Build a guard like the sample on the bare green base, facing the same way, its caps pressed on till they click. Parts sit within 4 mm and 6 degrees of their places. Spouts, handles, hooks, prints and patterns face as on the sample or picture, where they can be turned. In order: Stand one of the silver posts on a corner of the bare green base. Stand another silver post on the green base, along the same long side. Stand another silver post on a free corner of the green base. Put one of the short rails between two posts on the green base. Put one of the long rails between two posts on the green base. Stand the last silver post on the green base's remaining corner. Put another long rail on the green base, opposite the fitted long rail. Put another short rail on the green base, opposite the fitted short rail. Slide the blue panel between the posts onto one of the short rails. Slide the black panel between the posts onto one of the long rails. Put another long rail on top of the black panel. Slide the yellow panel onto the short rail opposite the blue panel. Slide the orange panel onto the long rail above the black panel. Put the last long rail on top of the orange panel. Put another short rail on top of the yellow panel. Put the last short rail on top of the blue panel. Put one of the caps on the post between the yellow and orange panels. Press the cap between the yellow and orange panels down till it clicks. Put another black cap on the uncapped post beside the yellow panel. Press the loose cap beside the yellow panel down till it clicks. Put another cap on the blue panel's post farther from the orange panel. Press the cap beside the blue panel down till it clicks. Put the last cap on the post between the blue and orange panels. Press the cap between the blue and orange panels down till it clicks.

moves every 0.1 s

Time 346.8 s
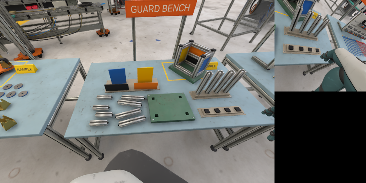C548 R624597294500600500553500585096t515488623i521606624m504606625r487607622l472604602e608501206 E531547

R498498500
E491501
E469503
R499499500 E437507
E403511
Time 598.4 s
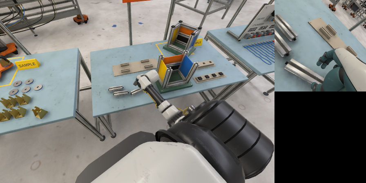C555 R506670383500600499454500589044t515517624i524576626m506576625r490540566l479539560e549621288 E465555

R499506499
hold
hold
hold
R500503500
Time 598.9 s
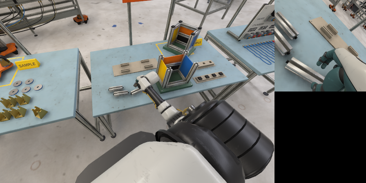C555 R506672383500600500453500589044t515517624i524576626m506576625r490540566l479539560e549622288 E465555

R500509500
R499516500
R499519500
R499518500
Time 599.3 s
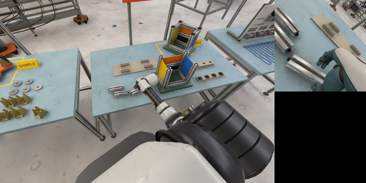C555 R506678384500600500453500589044t515517624i524576626m506576625r490540566l479539560e546622288 E465555

R499512500
R499505499
R500501499
hold
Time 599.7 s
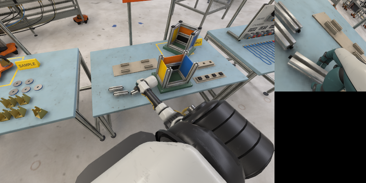C555 R506682384500600500453500589044t515517624i524576626m506576625r490540566l479539560e545622288 E465555

hold
hold
Rt500505500i500494499m500495500
hold
Ri500495500m500495500
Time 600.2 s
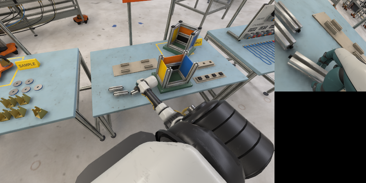C555 R506682384500600500453500589036t515521624i524572625m506572625r490540566l479539560e545622288 E465555

Rt500504500i500496500m500495500
Rm500495500
Rt500503500i500496500m500495500
Rt500503500i500496500m500495500
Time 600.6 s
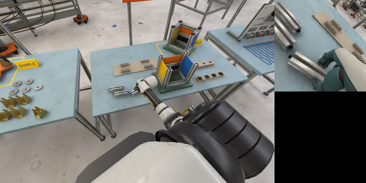C555 R506682384500600500453500589028t515524624i524568625m506567625r490540566l479539560e545622288 E465555

Rt500503500i500496500m500499500
Rt500501500i500496500
Rt500506499i499499500m500497499l500500499
Rt501513497i499496499m500493498r500500498l501500497
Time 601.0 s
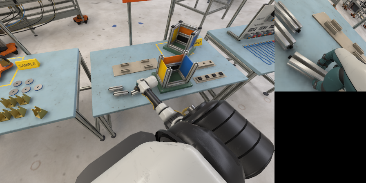C555 R506682384500600500453500589025t515525624i524565625m506565625r490540566l479539560e545622288 E465555

Rt501519495i499493498m500491497r500500497
Rr500500497l501501497
Rt501518495i499491497m499491497r500500497l501500497
Rr500500497l501500498
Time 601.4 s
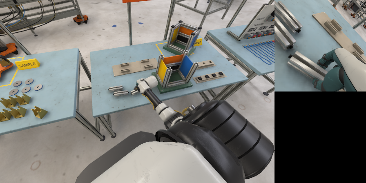C555 R506682384500600500453500589022t515527624i524564625m507564625r490540562l479539556e545622288 E465555

Rr500500497l500500498
Ri499492498r500500497l500500498
hold
R499496499r500501498l500501498
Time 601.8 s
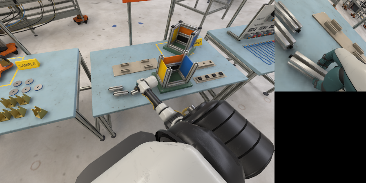C555 R506682384500600500453500589022t515527624i524564625m506564625r490539559l479539553e545622288 E465555

R499491499
R499482500
R499473500r499501499l500501499
R500464500
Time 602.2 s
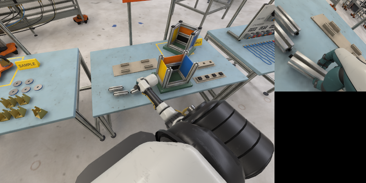C555 R506676383500600500454500589022t515527624i524564625m506564625r490541557l479541552e547622288 E465555

R500456499
R502449501r500501499l500501499
R505444503
R510442507
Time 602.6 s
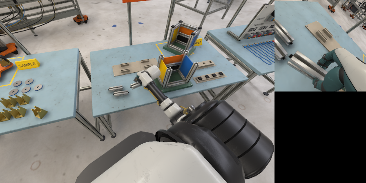C555 R507658384500600501454500589022t515527624i524564625m506564625r490542556l478542551e553619291 E465555

R514443510500501500500r500502499
R520446514500502500500
R525450518500503500500
R531456522500504499500
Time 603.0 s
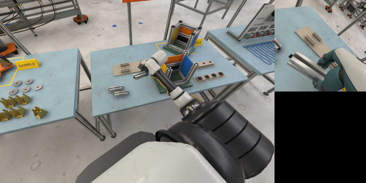C555 R515637390500600501456499590022t515527624i524564625m506564625r490543555l478542550e565610301 E465555

R536462526501504499500
R539469528501504500500
R542474530501505500500
R544479531501505500500
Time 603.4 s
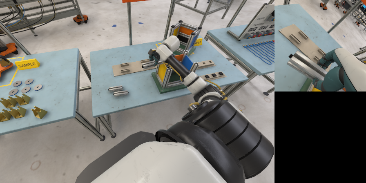C555 R531625401500600501461499592022t515527624i524564625m506564625r490543555l478542550e577595309 E465555

R545484532501505499500
R545486532502505499500
R545487532502505499500
R545486532502505499500
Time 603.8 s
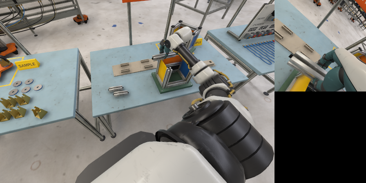C555 R549620415501600503468498595022t515527624i524564625m506564625r490543555l478542550e579586314 E465555

R544486531501505499500
R539488528501504499500
R533490523501503499500
R523495515501502499500
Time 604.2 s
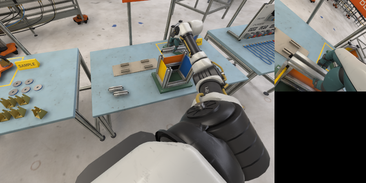C555 R566616427501600503473497596022t515527624i524564625m506564625r490543555l478542550e571581323 E465555

R513502508
R505508502501501500500
R501510499
R499508497
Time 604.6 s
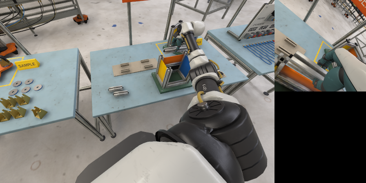C555 R570619430501600504475497597022t515527624i524564625m506564625r490543555l478542550e568581325 E465555

R499502497
hold
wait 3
R500496497
R500495496
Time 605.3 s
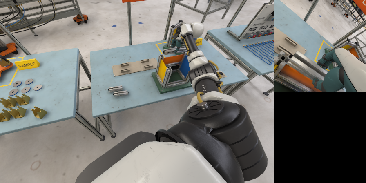C555 R570621430502600504475496597022t515527624i524564625m506564625r490543555l478542550e568581325 E465555

hold
hold
hold
R499500497500500499500
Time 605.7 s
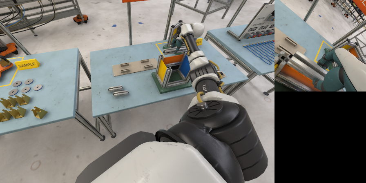C555 R570620429502600504475496597022t515527624i524564625m506564625r490543555l478542550e568581325 E465555

R498504496
R498508496501499499500
R499508497
R500508497
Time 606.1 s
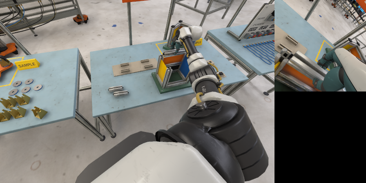C555 R570625429503600505474496596022t515527624i524564625m506564626r490543555l478542550e568583324 E465555

R500508497
R499509497
R499509498
R499508498
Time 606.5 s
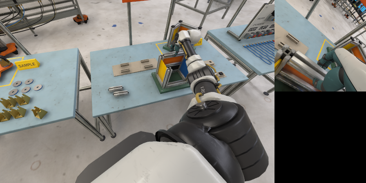C555 R570630429503600505474496596022t515527624i524564625m506564626r490543555l478542550e567584324 E465555

R499506497
R500502497
hold
hold
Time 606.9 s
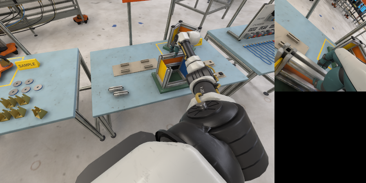C555 R570631429503600505474496596022t515527624i524564625m506564625r490543555l478542550e566585324 E465555

hold
R499499498t500513497i499493498m500493497
Rt500504499i500498499m500497499
R499498498t500499500i500501500m500501500
Rt500497500i500503500m500503500
Rt500495500i500505500m500505500
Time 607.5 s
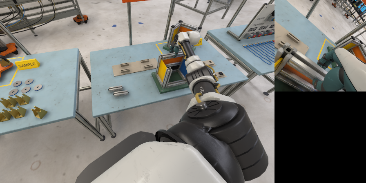C555 R570631429503600505474496596025t515525624i524566625m506566626r490543555l478542550e566584324 E465555

Rt500490500i500512500m500513500r500498504l500498504
Rt500492500i500509500m500510500l500499503
Rt500496500i500505500m500506500r500498507l501498505
Rr500500504
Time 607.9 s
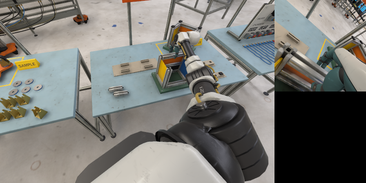C555 R570631429503600505474496596045t515517624i524576625m506577626r490541560l478540554e566585324 E465555

Rm500499500r500500502l500500502
Rr500500502l500500502
hold
Rr500500502
Rr500500502l500500502
hold
Rr500499501
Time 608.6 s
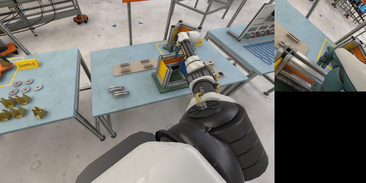C555 R570631429503600505474496596044t515517624i524576625m506576626r490540566l479539560e566585324 E465555

Rr500499501l501500501
hold
R500496497
R500492497
R500486497
R499479498
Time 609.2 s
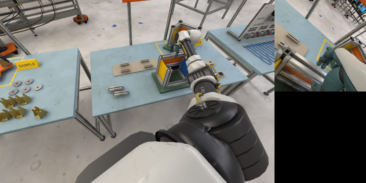C555 R570628429503600505474496596044t515517624i524576625m506576626r490540566l479539560e567584324 E465555

R499473498
R499471498
R500474498
R499481498
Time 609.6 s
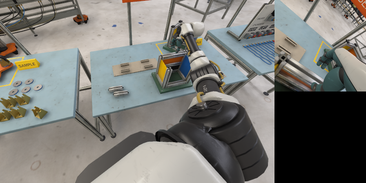C555 R570618429503600505474496596044t515517624i524576625m506576626r490540566l479539560e569581324 E465555

R499489498
hold
hold
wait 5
B502504500
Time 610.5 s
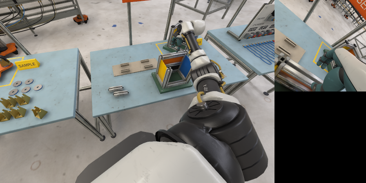C555 R570617429503600505474496596044t515517624i524576625m506576626r490540566l479539560e569580324 E465555

B506516500
B512530500
B517541499
B517541499
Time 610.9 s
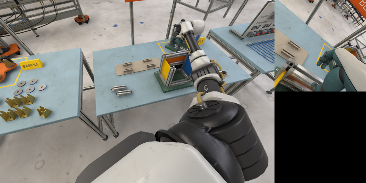C555 R568617429502600505474496596044t515517624i524576625m506576626r490540566l479539560e567581323 E465555

B514533500
B507518500
hold
hold
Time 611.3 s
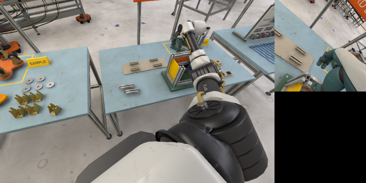C555 R572616430504600505474496596044t515517624i524576625m506576626r490540566l479539560e574580326 E465555

hold
hold
hold
R491495496500500499500
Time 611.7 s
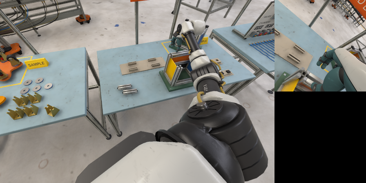C555 R569617429502600505474496596044t515517624i524576625m506576626r490540566l479539560e568581324 E465555

hold
hold
hold
hold
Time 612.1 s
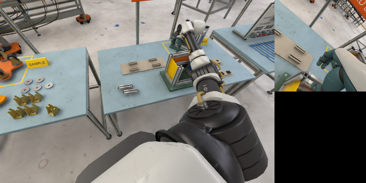C555 R570617429503600505474496596044t515517624i524576625m506576626r490540566l479539560e569580325 E465555

R495500496
R489502494
R481507490
R473512487
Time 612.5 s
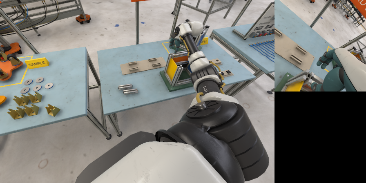C555 R567618428503600505474496596044t515517624i524576625m506576626r490540566l479539560e570583323 E465555

R465518484499501500500
R459521482499501501500
R455523481499501501500
R454523481
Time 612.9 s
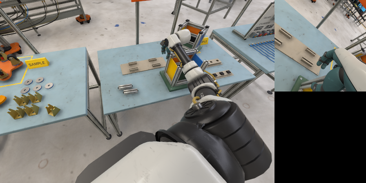C555 R550627422502600504475497597044t515517624i524576625m506576626r490540566l479539560e568592318 E465555

R454524481500501500500
R454523481500501500500
R454524480499501501500
R455523481
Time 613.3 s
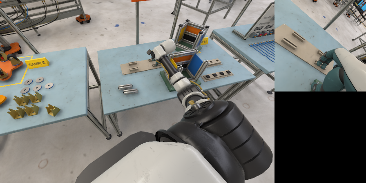C555 R532638414502600503477497597044t515517624i524576625m506576626r490540566l479539560e558603313 E465555

R455524480499501501500
R454523481
R454523481499501500500
R454524481
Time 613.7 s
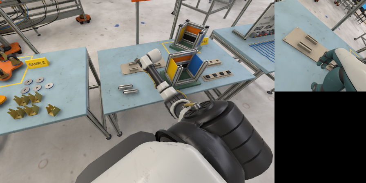C555 R513648407501600502478499597044t515517624i524576625m506576626r490540566l479539560e544612307 E465555

R455523481500501500500
R454524481500501501500
R454523481
R455523481499501500500
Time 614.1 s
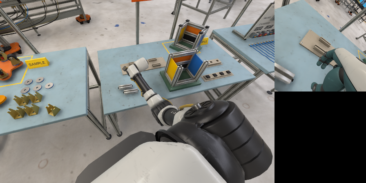C555 R495658400501600501479499598044t515517624i524576625m506576626r490540566l479539560e529617301 E465555

R455524480
R456522481500501500500
R461520483500501501500
R469515486
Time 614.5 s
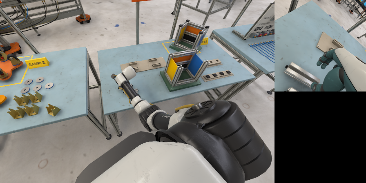C555 R478668393500600500480500598044t515517624i524576625m506576626r490540566l479539560e515618296 E465555

R479511490
R487506494
R494501497
R498499498
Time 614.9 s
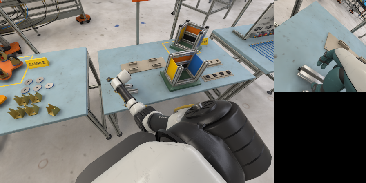C555 R471672390500600500481500598044t515517624i524576625m506576626r490540566l479539560e510617294 E465555

hold
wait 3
R500498500
hold
hold
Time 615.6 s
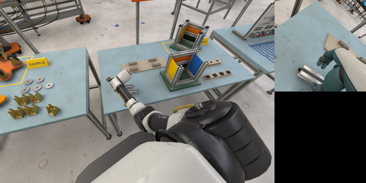C555 R471672391500600500481500598044t515517624i524576625m506576626r490540566l479539560e510617294 E465555

hold
R500503499
R500509499
R500516499
R500519499
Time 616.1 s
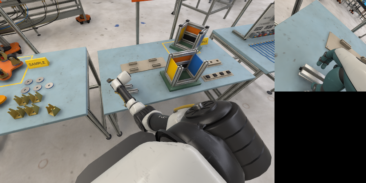C555 R471676391500600500481500598044t515517624i524576625m506576626r490540566l479539560e510617295 E465555

R500517499
R500512499
hold
R500501498
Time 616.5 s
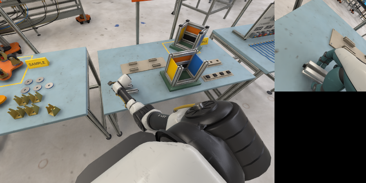C555 R471682391500600500481500598044t515517624i524576625m506576626r490540566l479539560e509616296 E465555

hold
hold
hold
Rt500505500i500495500m500495500
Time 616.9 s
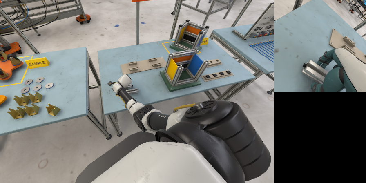C555 R472682391500600500481500598044t515517624i524576625m506576626r490540566l479539560e509616296 E465555

hold
Ri500495500m500495500
Rt500503500i500495500m500495500
Rt500503500i500495500m500495500
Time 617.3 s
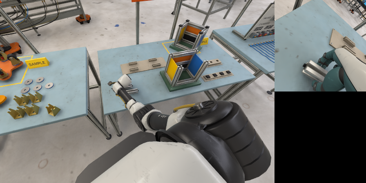C555 R471682391500600500481500598031t515522624i524569625m506569626r490540566l479539560e509616296 E465555

Rt500503500i500495500m500495500
Rt500503500i500495500m500494500
R500498499t500504500i500495500m500494499
Rt500499500i500495500m500500499
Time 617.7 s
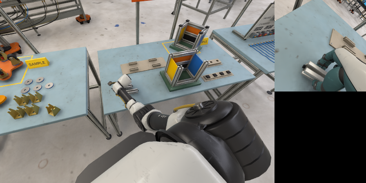C555 R471682391500600500481500598025t515523625i524564626m506564626r490540566l479539560e509616296 E465555

Rt500502500i500499500m500498499
Rt501509498i499497499m500496499r500500499l500500499
Rt501517496i499494498m500492498r500500497l500500497
Rt502521494i499492497m500491496
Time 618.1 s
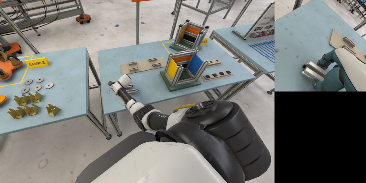C555 R471682391500600500481500598023t515525624i524563625m506562625r490540564l479539558e509616296 E465555

Rt501519495r500500497l501500497
Rt501519495i499491497m499490496r500500497l501501498
Rr500500497l501501498
Rr500500497l500500498
hold
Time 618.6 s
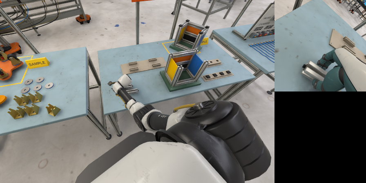C555 R472682391500600500481500598022t515525624i524562625m506562625r490540560l479540554e509616296 E465555

Rr500501497l500500498
hold
R500496499
R500491499r499501498l500501498
